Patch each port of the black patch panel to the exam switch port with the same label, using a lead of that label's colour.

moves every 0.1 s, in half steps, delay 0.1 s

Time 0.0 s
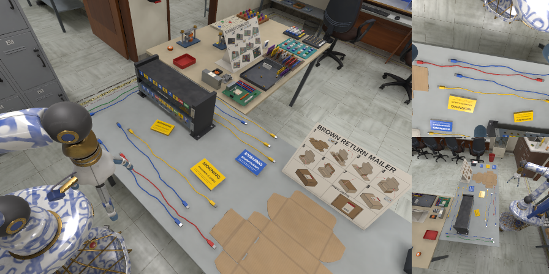C550 R446637316499600500454500589142t500418647i571541647m429541647e370580289

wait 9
R500498500
R500490500t500506500i495497500m505497500
R500482500t500512500i490494500m510494500
Ri490494500m510494500
R500496500t500509499i491495499m509495499
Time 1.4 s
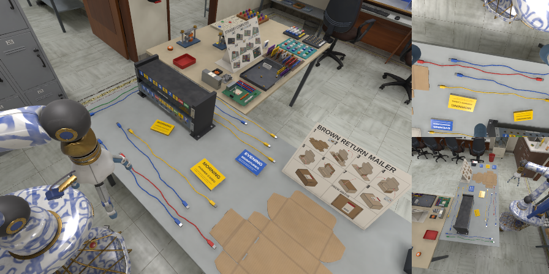C550 R446635316499600500454500589136t500424647i566538647m434538647e370580289

Rt500506500i491495500m509495500
Rt500506500i490495500m510495500
Rt500506500i490494500m510494500
Rt500507500i490494500m510494500
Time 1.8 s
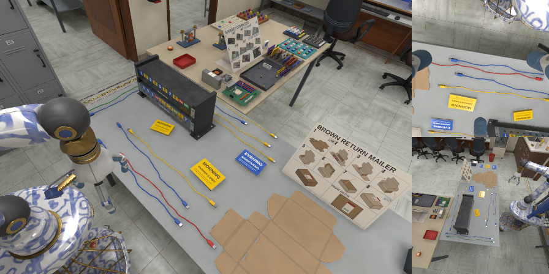C550 R446634316499600500454500589111t500434647i554531647m446531647e370580289

Rt500507500i490494500m510494500
R500498500t500508500i490494500m510494500
R500490500t500508500i490494500m510494500e500492500
R500476500t500509500i490494500m510494500e500476500
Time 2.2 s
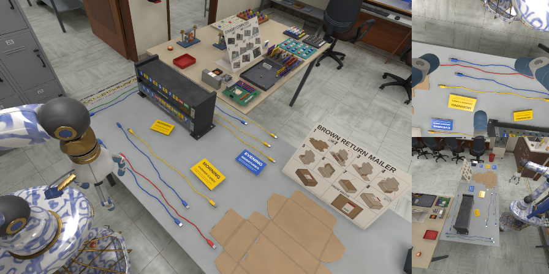C550 R446634316499600500454500589088t500443647i543525647m457525647e370580289

R500462500t500509500i489494500m511494500e500462500
R500452500t500509500i489494500m511494500e500458500
R500448500t500512500i489494500m511494500e501458501
R500454500t500512500i489494500m511494500e500458500
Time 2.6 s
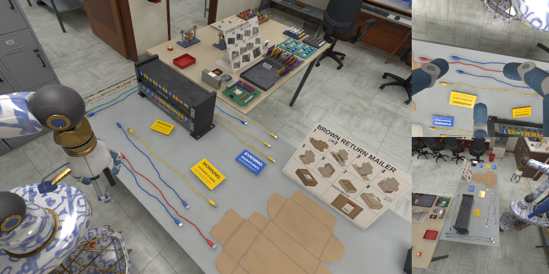C550 R446626316499600500454500589062t500453647i531518647m469518647e371574289

R500466500t500512500i489494500m511493500e499458499
R500480500t500512500i495497500m505497500e499468499
Rt500512500i495497500m505497500
R500500500t500512500
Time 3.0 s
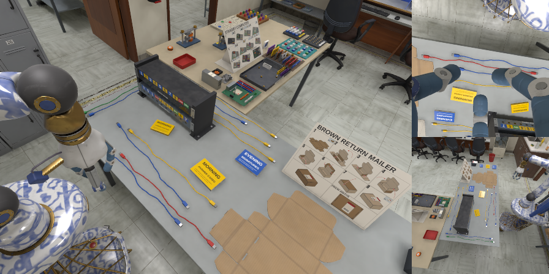C550 R446619316499600500454500589035t500468647i519511647m481511647e371565289

Rt500504498i492495497m508495497
Rt500512494i481489489m519489489
Rt500502499i499499499m501499499
R501500499t500510498i492495496m508495496
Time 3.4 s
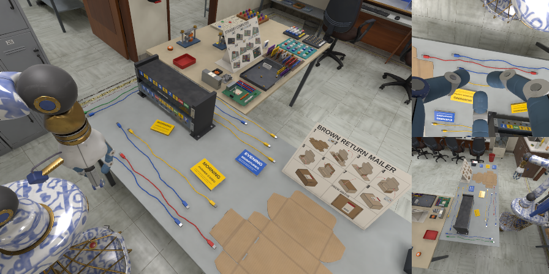C550 R446619316499600500454500589016t500479645i511507644m489507644e370565289

R507504493497500497500t500514494i487493491m513493491
R514508483491502492500t500498502i507504503m493505503
R522512471486502489500t500493504i510507505m490507505
R531516461480502484500
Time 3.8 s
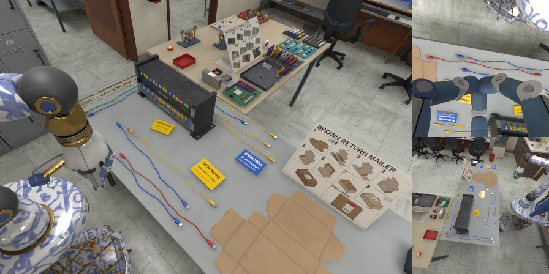C550 R448620314502600497454504589000t500489642i506502641m494502641e370565289

R541518454474502478500
R549514445470498474500
R556510438465494470500
R563506436462490464500
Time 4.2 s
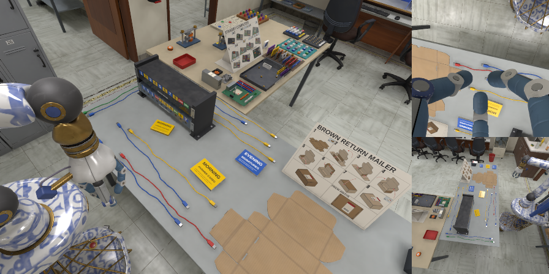C550 R457623303516596479457526586021t500481647i516510646m484509646e370565290

R568498440459484462500
R571488449457476462500
R574482463455466460500
R575480485454456462500
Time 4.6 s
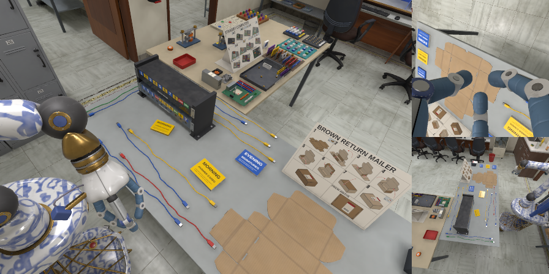C550 R472623290543579457459560569021t500481647i516510646m484509646e368565290

R568482512455448466500
R559492542457438473500
R544508572461428480500
R527528605464420488500e492500503
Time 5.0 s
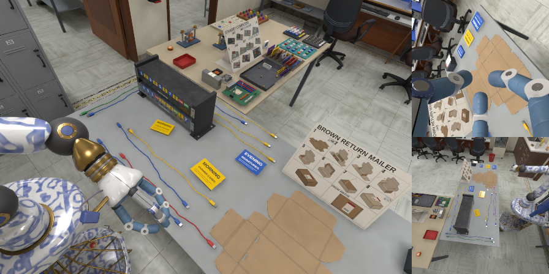C550 R488619291576551459458586528021t500481647i516510646m484509646e367565290

R511550643469412498500e499496516
R494574690483406512500e518494531
R478590735502408530500e547492555
R469586763522424546500
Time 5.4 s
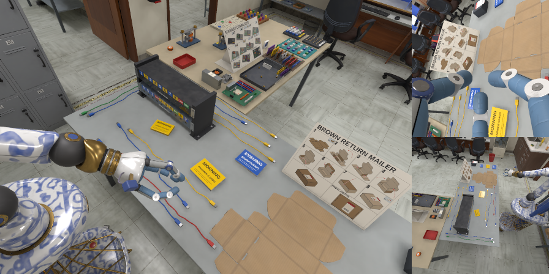C550 R492629323589545503456588482022t500481647i516510646m484509646e368564294

R462572770536444558500
R446560763536460567500
R423560744529470571500
R403562719523476572500
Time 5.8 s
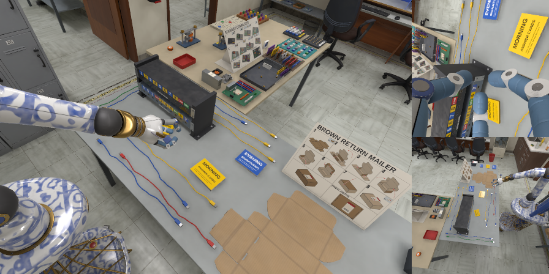C550 R483647380555568548434571476022t500481647i516510646m484510646e386565315

R388564691516482573500e566544596
R380562662506486572500e558550588
R374560636499488568500e548554584
R377554609493488560500e539554575
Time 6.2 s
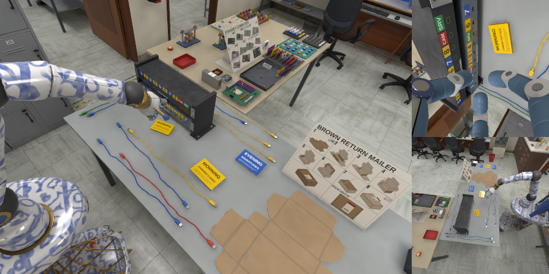C550 R459662422508580560409530471022t500481647i516510646m484510646e399574337

R386548585489490555500e532552566
R398540564487494548500e524550559
R411534548486496541500e518544548
R427524533488496533500
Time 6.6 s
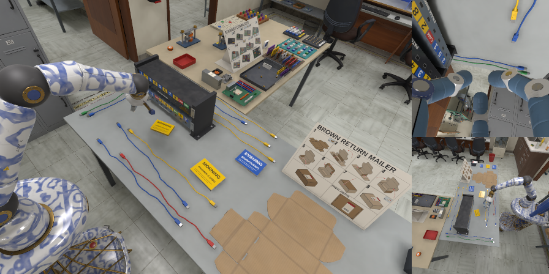C550 R433672441471580552407489465022t500481647i516510646m484510646e406585351

R445518523491496524500
R465512514493496516500
R482506508497498509500
hold
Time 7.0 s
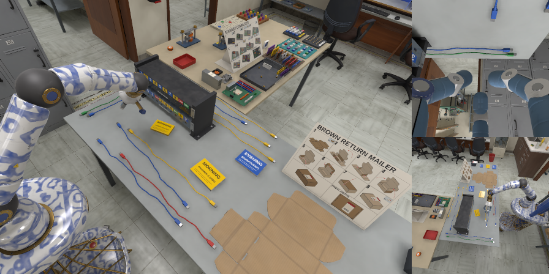C550 R421677446455577545412469464022t500481647i516510646m484510646e408591358

hold
R500512500
R500528500
R500550500499500501500
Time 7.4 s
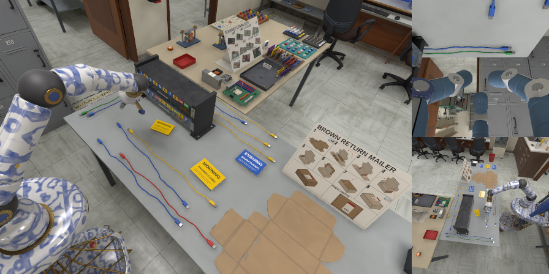C550 R420678446454577545412468464022t500481647i516510646m484510646e408592359

R500574500
R500596500
R499606499
R500602497
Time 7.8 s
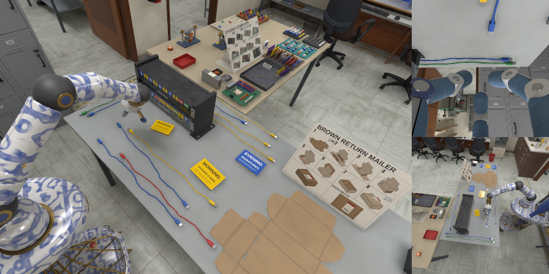C550 R420693447453577544413467464022t500481647i516510646m484510646e412599363

R500590500
R500572500
R500558500
R501540499
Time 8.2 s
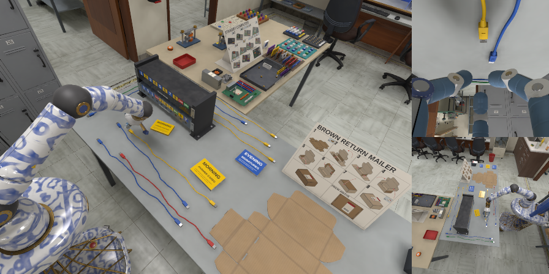C550 R419713446453577544413467464022t500481647i516510646m484510646e416611368

R501524499
R499510499
hold
R500500500
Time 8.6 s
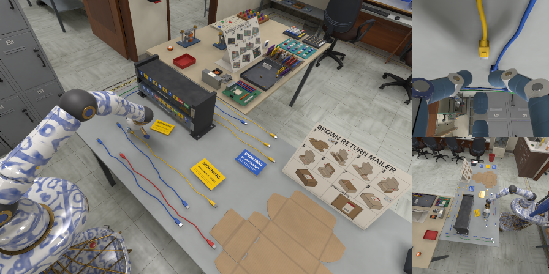C550 R420719446453577544413467464022t500481647i516510646m484510646e417615369

hold
R500500500
R496510502500498500500
R490522502
R487534505500496500500e509526505
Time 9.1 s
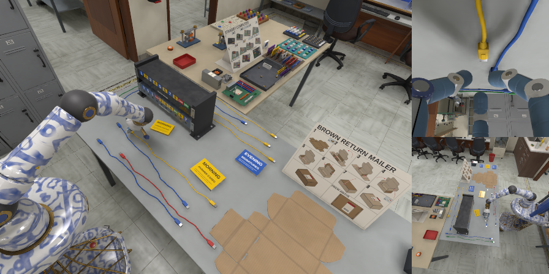C550 R419721447453577544413467463022t500481647i516510646m484510646e417615369

R486540506501494499500
R490536505
R494528500
R500520500
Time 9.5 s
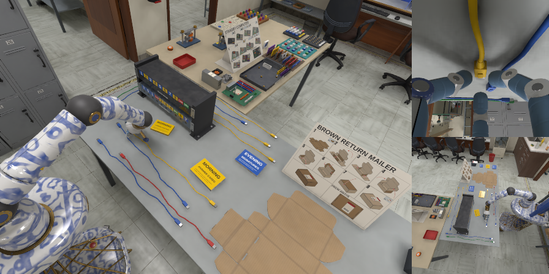C550 R416729447452577543414468461022t500481647i516510646m484510646e419621371

R501514501
R500508500
hold
hold
Rt500502501i497497500m504498500
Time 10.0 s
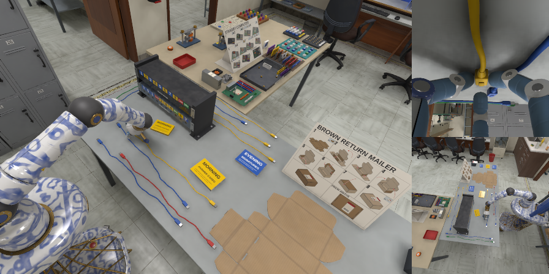C550 R417731448452577543414469461020t500483645i516510646m484510646e419623372

hold
Rt500503501
Rt500497501i502500500m504497500
Rm504497500
hold
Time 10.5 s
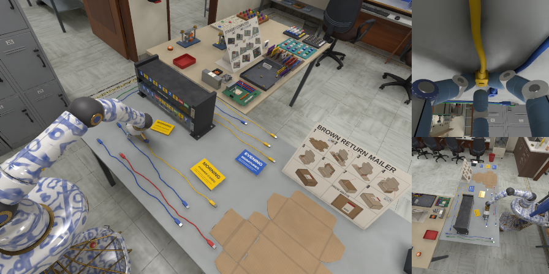C550 R417731448453577543413469461014t500486646i514510647m488507646e419624372

Rm504498500
Rm504498500
Rm504498500
Rm505497500
Rt500504498i494495497m507496495
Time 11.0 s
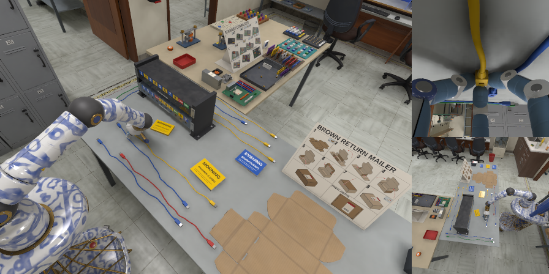C550 R417731448452577543414468461011t500485645i515510646m493504647e419624372

Rm506496495
R499498499t500504499
R500486497
R499474499t500504498i494496497m505498497
R500466500t500505498i493495497m506497497
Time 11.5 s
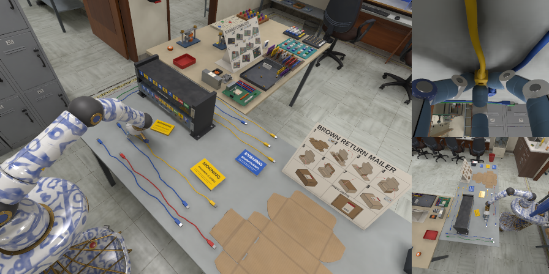C550 R416730447452577543414468461008t500486646i513508645m494503645e419623372

R500464500t500506497i492495496m507496496
R500464500t500507497i492494495m508496495
R500474500t500508496i491493494m509495494
R500488500i490492494m510495494
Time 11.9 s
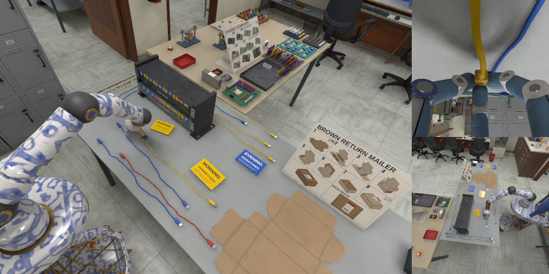C550 R416723447452577543414468461007t500486645i513508645m495503645e417617370

Rt500509496i489492494m511494493
hold
hold
R500492500501508501500
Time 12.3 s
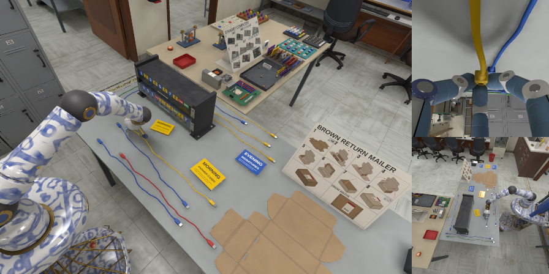C550 R416721447452577543414468461006t500487645i512508645m495502645e417616370

R500482500501516501500
R499468499501530501500
R497456497501544501500
R501446499504554501500t500510495i488490493
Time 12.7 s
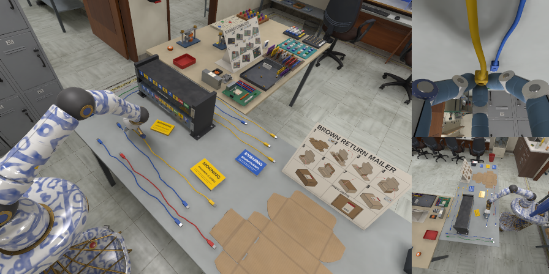C550 R416718448458576549410468472006t500487645i512508645m495502645e416610367

R506446503504558501500t500512494i486489491m513492491
R517456508504558501500t500510495i488490493m511494493
R526466513503560500500t500513493i486488490m514492490
R537476516503560500500t500509495i490491493m510495493e455474507
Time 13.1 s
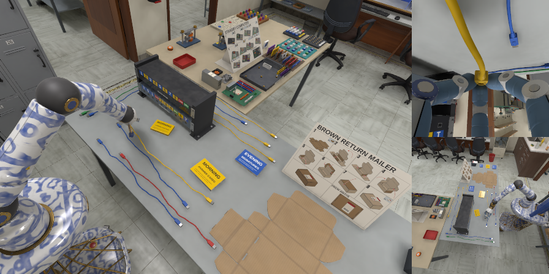C550 R419707449482574565406467511006t500487645i512508645m495502645e414597359

R543480521503560500500t500511494i488489492m512493492
R547480528504560498500t500512493i486488490m514492490
R549480527506560497500t500514492i484487488m516491488
R550482528504560496500i484487489
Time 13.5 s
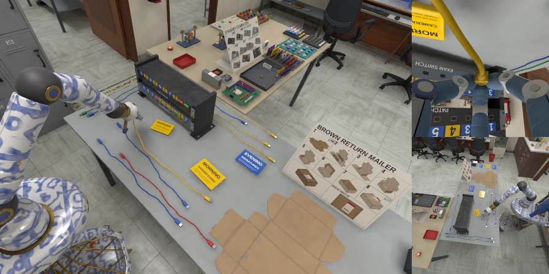C550 R429703453512573567420467550006t500487645i512508645m496502645e401593363

R550488534504562496500m515491489
R551500537504556496500
R549510541504544496500
R548524545503530494500
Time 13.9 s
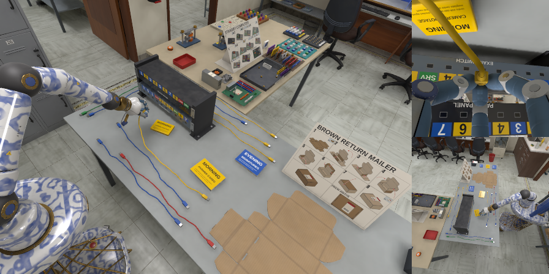C550 R440701458540572557448467578005t500487644i512508645m496502645e381600374

R545536548501516496500
R541536544503506497500
R535528539
R525516529
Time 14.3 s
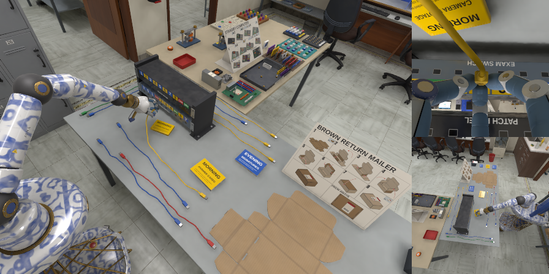C550 R450708467549571551459467585005t500487644i512508645m496502645e381615383

R516506518501500499500
R509500508t501510495i490489493m509495493
Rt501509495i491489494m509495494
hold
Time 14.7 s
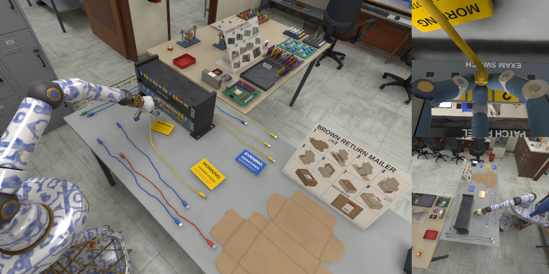C550 R454710472550570551459467585005t500487645i512508645m496502645e385620384

Rt501510495m509495494
hold
R503504503501500499500
R507508507
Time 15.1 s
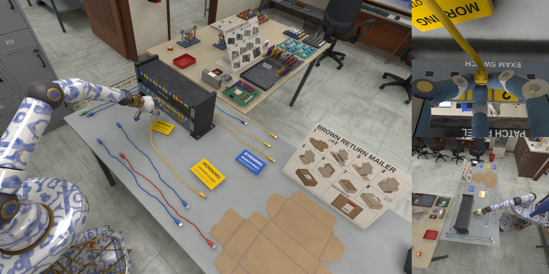C550 R454710472550570551459467585006t500487645i513508645m496502645e385620384

R513512512504500498500
R516514515
R515512514503500497500t501510495i489490493m508495495
R514508511
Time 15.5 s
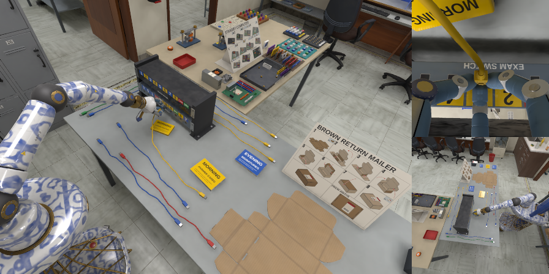C550 R457713474551568552459466584006t500487645i513508645m496502645e386625385

R510504510
R507500507
R504498504
Rt501511494i488489492
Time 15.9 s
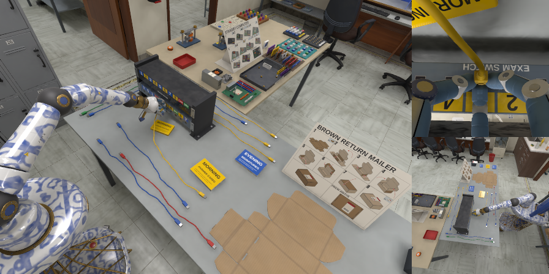C550 R459714476551568553459465584006t500487645i513508645m496502645e388628386

R501500501t501513493i487488491m510494493
Rt501514492i485487489m512493491
Rt501515491i484486488m513492490
R503500503t501515492
R504502504t501515492m513492491
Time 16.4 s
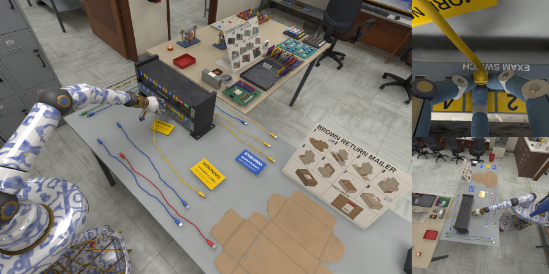C550 R459714477551568553459465584005t500487644i513507645m496502645e388628386

R506502505
R507500507
hold
hold
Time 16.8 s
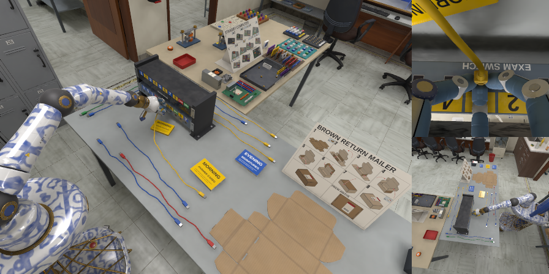C550 R460714477551568553459466584005t500487644i513507645m497501645e389629386

R500502500t501512493i487489491m509494493
R496502496t500505498i495496497m504498498
R488502489t500499500i501500500m500500499
R484500482t500499500i501500500m499500500
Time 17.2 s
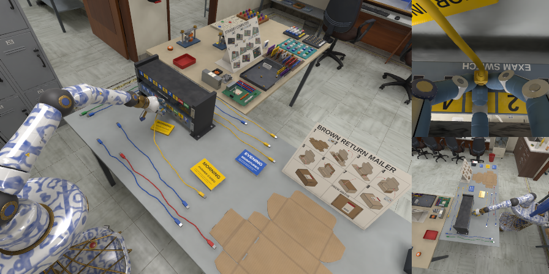C550 R460714477551567553459465584006t500487644i513508645m496502645e389629386

R481500479t500498500i502499500m500500499
R484500485
R491500492
R497500497t500501499
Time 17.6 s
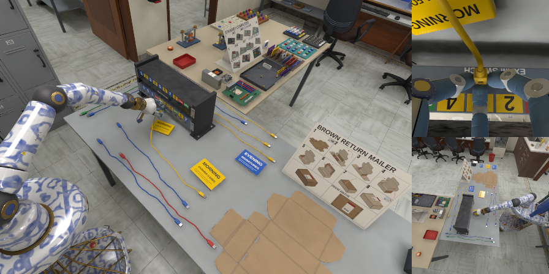C550 R456715474551567553458465584010t500484645i515508645m495502645e385626386

Ri499500499
Rt500500501i500501500m495503501
Ri500500501m490506501
Rt500499502
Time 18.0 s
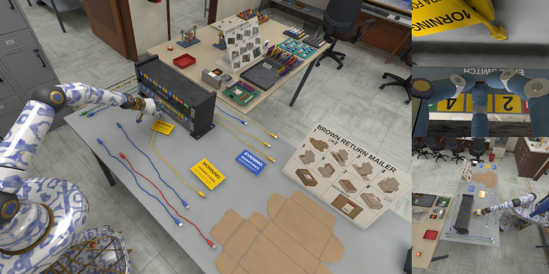C550 R456715473551567553459465584009t500485645i515508645m495503645e384626386

Rt500500501i501500501m502500501
Rt500503501i497499501m503499501
Rt500504501m503498501
Rt500505500i496498500m504497500
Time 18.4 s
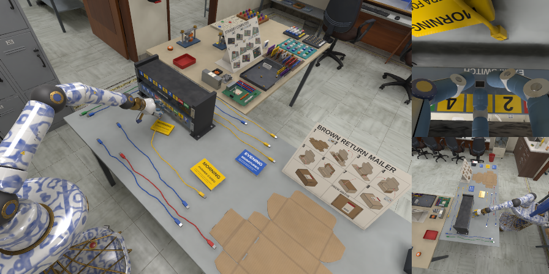C550 R456715473551567553459465584014t500484646i515508646m490506647e384626386

Rt500506500i496497500m504497500
Rt500506500i496497500m505497500
Rt500505500i496498500m504498500
Rt500505500i495498500
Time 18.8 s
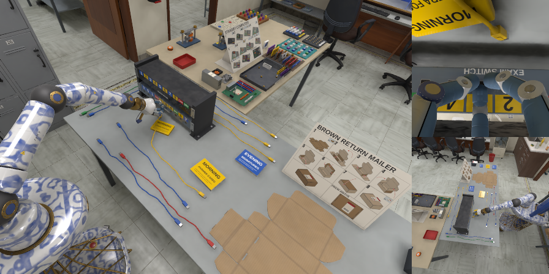C550 R456715473551567553459465584003t500491647i511506647m493504647e384626386

Ri495498500
R503500503t500504499i495497500
R506500508t500505498i496497498m506496497
R509500511t500506497i496497497
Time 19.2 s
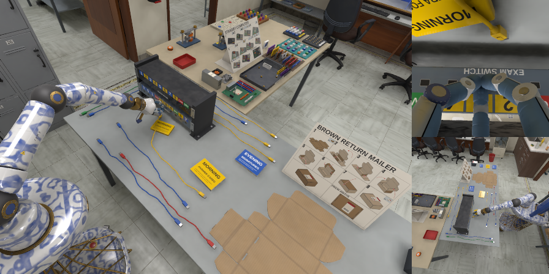C550 R456715474551567553459465584000t500493648i508505648m494504648e384626386

R507500513t500505497
R506500511t500505497
R506500508t500506497i495497497m506495496
R506500505i494497497m507495496
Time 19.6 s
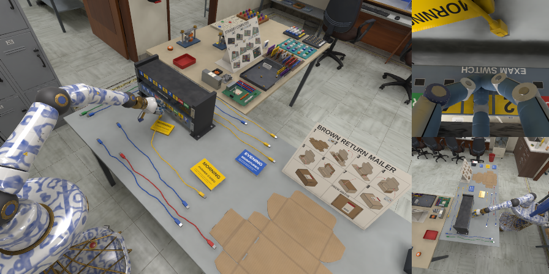C550 R458715476551568553459466584000t500493648i508504647m494504648e387628386

R501500501
Rm506496496
Rt500505497
hold
R496496496t500500498i498499498m502498497
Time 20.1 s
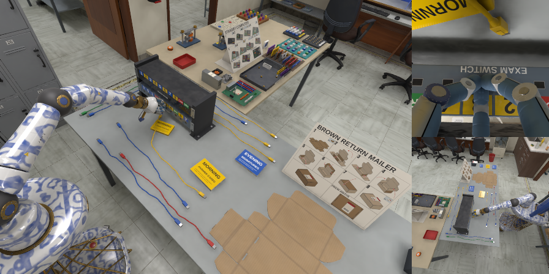C550 R458715477551568553459465584000t500494648i507504647m494504648e388629386

R493492490t500492499i504502499m494503499
R485486483t500487499i509505499m489506499
R480482478
R472474471
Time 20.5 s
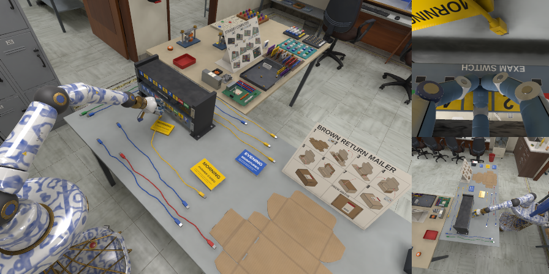C550 R457713475551567553458465584007t500487646i510506646m491506646e385626386

R469468465499502501500
R464460460499504501500
R459452453497506503500t500501500m500499500
R467452441497508503500m500499500
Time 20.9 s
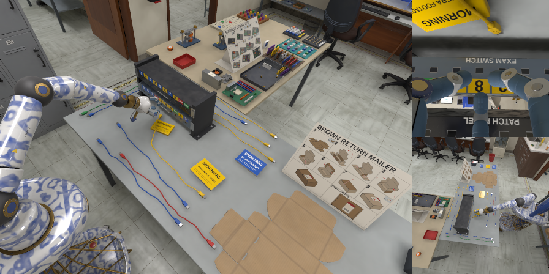C550 R450707467552568553460465585022t500480646i516509646m484510647e377615383

R484460427497508503500
R505472411496508504500
R523484398496510504500
R536490386496510504500
